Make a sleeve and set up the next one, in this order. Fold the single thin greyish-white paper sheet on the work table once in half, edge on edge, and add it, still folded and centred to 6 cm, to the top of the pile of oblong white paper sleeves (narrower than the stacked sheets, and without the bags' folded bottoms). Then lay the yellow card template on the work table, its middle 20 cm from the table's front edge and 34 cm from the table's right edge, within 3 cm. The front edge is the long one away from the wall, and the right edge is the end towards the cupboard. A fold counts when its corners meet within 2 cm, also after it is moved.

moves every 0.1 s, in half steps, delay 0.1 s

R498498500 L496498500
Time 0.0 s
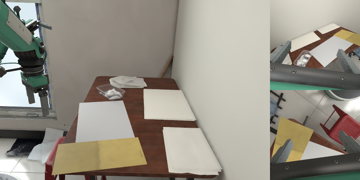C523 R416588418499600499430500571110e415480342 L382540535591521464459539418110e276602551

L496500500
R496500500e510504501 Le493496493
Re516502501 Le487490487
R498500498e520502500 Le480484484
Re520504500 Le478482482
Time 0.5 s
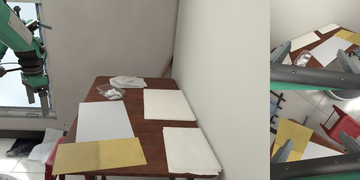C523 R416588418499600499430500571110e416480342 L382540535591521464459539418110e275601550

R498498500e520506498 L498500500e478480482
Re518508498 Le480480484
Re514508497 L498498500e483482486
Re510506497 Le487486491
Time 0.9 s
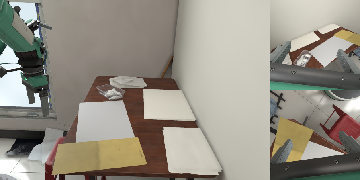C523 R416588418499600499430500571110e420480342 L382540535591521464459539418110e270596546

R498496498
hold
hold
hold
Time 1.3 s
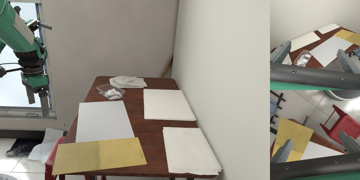C523 R416588418499600499430500571110e421481341 L382540535591521464458539418110e268595545

hold
R525506534508488497500
R553514570515476493500
R561516573517474492500e503688468
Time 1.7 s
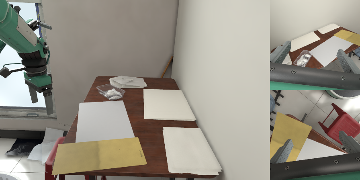C523 R420589423500600503425498566110e422484341 L382540535591521464459539418110e268595545

R551512558514478495500e485700469
R543508552514480495500
R539510549511482493500 L494498501
R550512566513478491500
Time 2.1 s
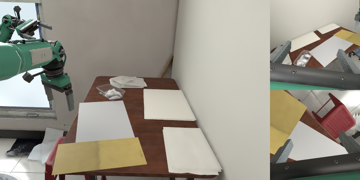C523 R431592436502599514415494553110e421522336 L382540534591521464458539418110e268595545

R566516584519470490500
R577520595523464490500
R579520599523464490500
R579518599523464490500
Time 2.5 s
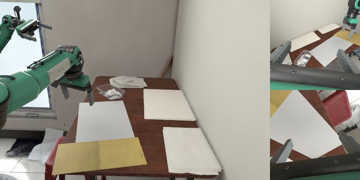C523 R446597455503596529405494531110e421547346 L382540535591521464459539418110e268595545

R579518599523464490500
R579518599523464490500
R577518599523466488500
R557512571517474490500
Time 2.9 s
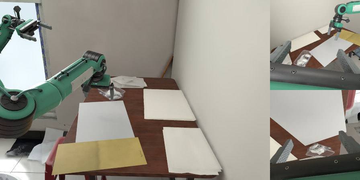C523 R463601476498589545400497503110e425561365 L382540535591521464459539418110e268595545

R525504530510488495500
hold
hold
hold
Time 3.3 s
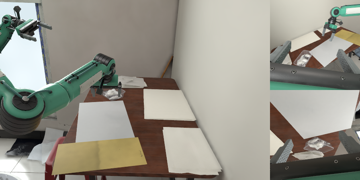C523 R468603483497586550400500494110e426565374 L382540534591521464458539418110e268595545

hold
hold
R496496500
hold
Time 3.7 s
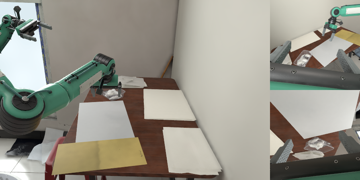C523 R468603483497586550400500494110e426565374 L382540535591521464458539418110e268595545

hold
R498504500
R498542500
R496582502
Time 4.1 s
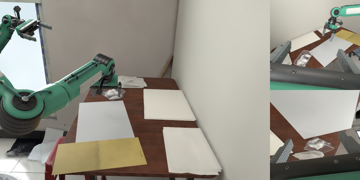C523 R468604483497586550400500494110e426565374 L382540535591521464458539418110e268595545

R496596502
R496590500
R496570500
R496552500
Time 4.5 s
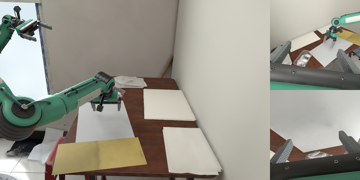C523 R468624483497586550400500494110e422571376 L382540535591521464458539418110e268595545

R496536500
R498526500
R500514498
hold
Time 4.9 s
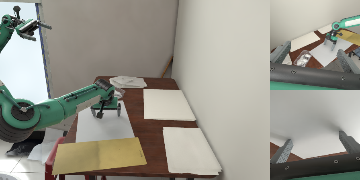C523 R468630484497586551400500494110e420574377 L382540534591521464459539418110e268594545

hold
hold
R497514488498516498500
R494516480498530500500
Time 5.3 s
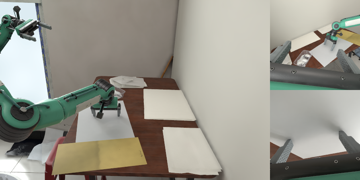C523 R468630484497586551400499495110e420574378 L382540535591521464459539418110e268595545

R492516479498534500500
R490516479498536500500
R490516483496536500500
R491516485496536500500
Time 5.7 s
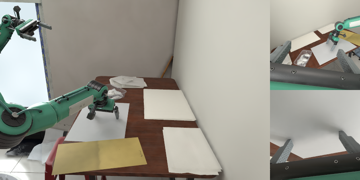C523 R467630480510586550402500521110e417575372 L382540535591521464459539418110e268595545

R491516487498536500500
R493516487498536500500
R491516485498536502500
R490516483498534502500
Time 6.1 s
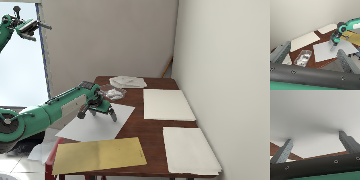C523 R466630477523586546411500545110e412578369 L382540535591521464459539418110e268595545

R491516487496522502500
R493516493496510502500
R495516494
hold
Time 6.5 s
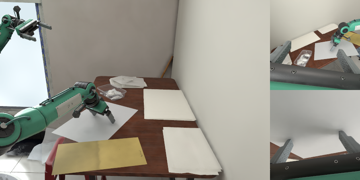C523 R465630476529586543417500556110e409580369 L382540535591521464459539418110e268595545

R495516494498504502500
R491516487498516502500
R486518477496528502500
R482518474496534504500
R482518474496536504500
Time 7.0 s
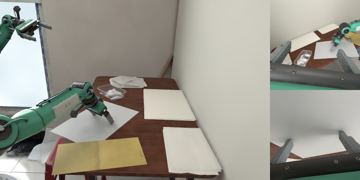C523 R465630474533585540423500564110e407582368 L382540535591521464459539418110e268594545

R484518475498536502500
R488518479498536504500
R492518483498538504500
R495518486498538504500
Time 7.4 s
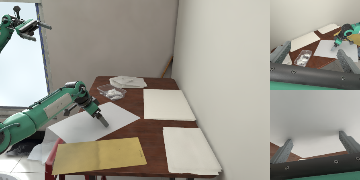C523 R462630470542585530442500581110e401587369 L382540535591521464459539418110e268594545

R499518492498538504500
R504518498499538506500
R507518505501538506500
R509518511500534504500
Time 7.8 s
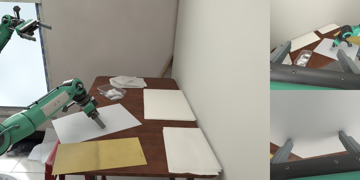C523 R463630469548586518465500594110e396592376 L382540535591521464459539418110e268594545

R505518510500522504500
hold
hold
R498518498
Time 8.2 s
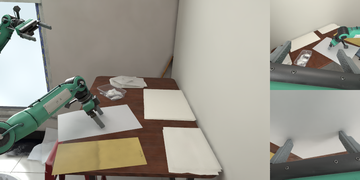C523 R464630471550586510480500598110e395595383 L381540535591521464459539418110e268594545

R496512498
R490482497498500500500
R477448494496496496490
R459426488489490485494
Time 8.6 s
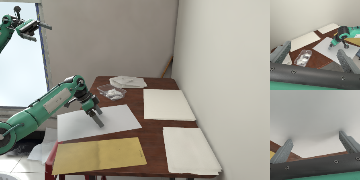C523 R463627471550586509479502598110e395595383 L382540535591521464459539418110e268595545

R434432480478484478492
R415444476471480472500
R407452474469476469493
R403454475467474467500
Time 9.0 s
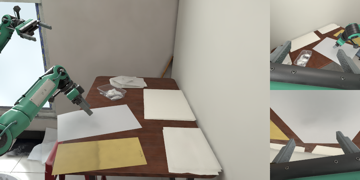C523 R448614466564577503469522592091e396593377 L382540535591521464458539418110e268595545

R403454475467474467494e506486475
R401454475467476467500e507488483
R403456475467476467493e487502489
R412466478467474467500e461516488
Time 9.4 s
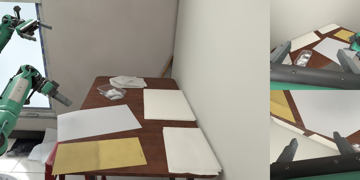C523 R428604461580559501461552577078e396591371 L382540535591521464459539418110e268594545

R424480481465474467493e446518479
R444502483467476467500e445512471
R463522487467476465492e448504461
R473536490467474465500e452500456
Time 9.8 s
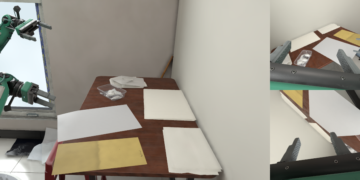C523 R414602457592539505465577553064e386594366 L382540535591521464459539418110e268594545

R477540492467474467493e472492460
R479544492467474469500
R479544492467476467493
R479544492469476467500
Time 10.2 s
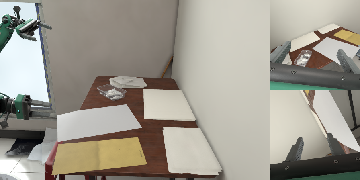C523 R409611455597517517479594526049e380592358 L382540535591521464459539418110e268594545

R479544494469476471496
R488550497474480476500
R496556500482486482500
R508562503491492489500
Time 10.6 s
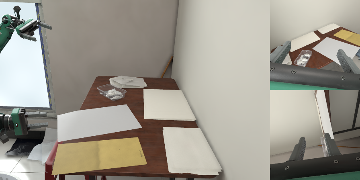C523 R405621455595502530497600503045e382589355 L382540535591521464459539418110e268594545

R514562505496496496500e504510520
R510540503
hold
hold
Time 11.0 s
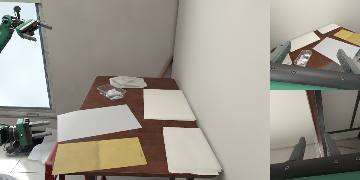C523 R408632455594499533501600500045e383591358 L382540535591521464458539418110e268594545

R498498498
R502498500
R519500506
R535500513
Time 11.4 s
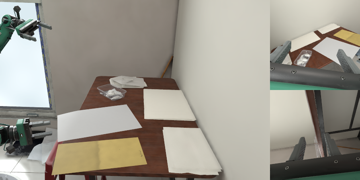C523 R408632456594500533500600500045e383591358 L382540535591521464459539418110e268594545

R539500514
R537500513
R537498511
R533498511
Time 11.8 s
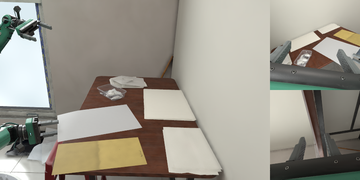C523 R417632459594500533500600500045e386591360 L382540535591521464459539418110e268594545

R519498508
hold
hold
R498498498500500500460
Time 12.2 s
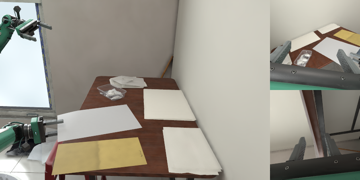C523 R421632460594500533500600500045e388590361 L382540535591521464459539418110e268594545

R498498498500500500460
R498498500500500500460
R498500500500500500478
hold
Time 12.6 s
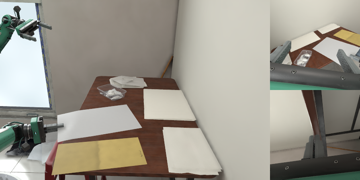C523 R421632460594500533500600500001e388590361 L382540535591521464459539418110e268594545

hold
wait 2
R518468522495500512500
R536436545492498525500e541482504
R543424550491498531500e549478510
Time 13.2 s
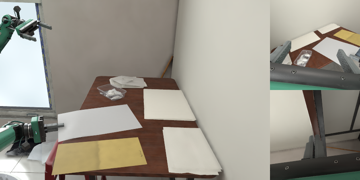C523 R422630462594504533497600499001e389590361 L382540535591521464459539418110e268594545

R538426543489500533500e545480512
R531424531487500537500
R524424522486498539500
R517426512484498544500
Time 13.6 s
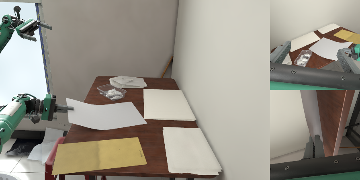C523 R431614471590530532471595490001e399585363 L382540535591521464459539418110e268594545

R513426507484500546500
R512424505484502548500
R512422505484500548500e555478551
R517420507482500548500
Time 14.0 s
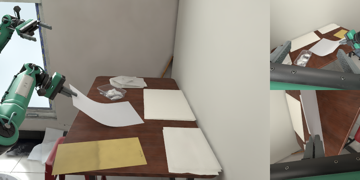C523 R435598473574561527442579480001e408581369 L382540535591521464459539418110e268594545

R521418508482500548500
R523414510484500548500e563462579
R521412510484500546500e577434569
R511410505486500541500e585402546
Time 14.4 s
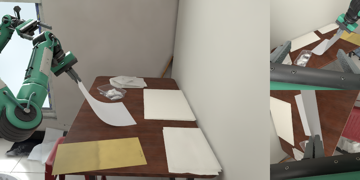C523 R440580475548586517419551471001e421575383 L382540535591521464459539418110e268594545

R496410500489500535500e584376520
R477412490491500529500e572368501
R463414485492500525500e554380497
R454420484494500521500e538398499
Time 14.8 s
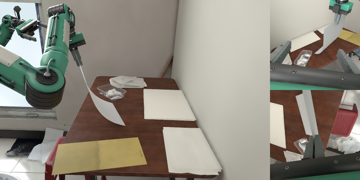C523 R440561475525597508409526467001e439550389 L382540535591521464459539418110e268594545

R450428484495500516500e528412497
R446438483e518430500
R446448483e514442495
R446462483500500500500e510450495
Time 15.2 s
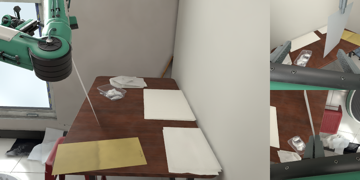C523 R431545472514599505407515467001e445530388 L382540535591521464459539418110e268594545

R450474484502500498500e506458495 L498502496498500500496
R457488486e503466492 L499524486482498506500
R463500487500500498500e503472490 L500548476467498511494
R479510494e501482492 L499558470459496514500
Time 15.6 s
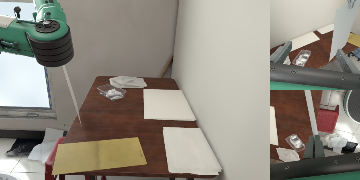C523 R421539468516599506407517467001e447520387 L382542533591520463458534416106e267596543

R498516500e499488490 L499558470459496514496
R525522510e498486482 L499558470459496514500
R552526519e498482478 L499558470459496514496
R569532526e499496484 L499560472459498516500
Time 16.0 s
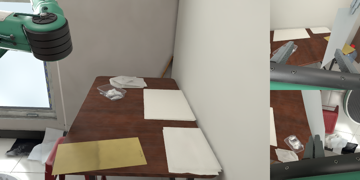C523 R421543468516599506407517467001e446516384 L382555527590518460459503409099e263602529

R577536529502500498500e498508496 L501558472459498516496
R581546531503500494500e498516500 L501558472459496514500
R583552529505500489500 L499558470459496514497
R579558527507500483500 L499556470459496514500
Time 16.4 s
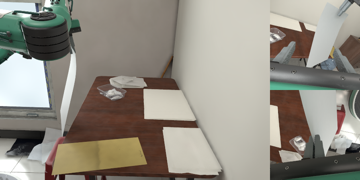C523 R437551475517598506407518467001e446517382 L383568521589515457463470412091e259606516

R577564529508500477500 L499556472459496514496
R571572528509500469500 L499558472461496514500
R566578524513500465500 L499558472461498514496e493506444
R558578523514500461500 L499556472459498514500
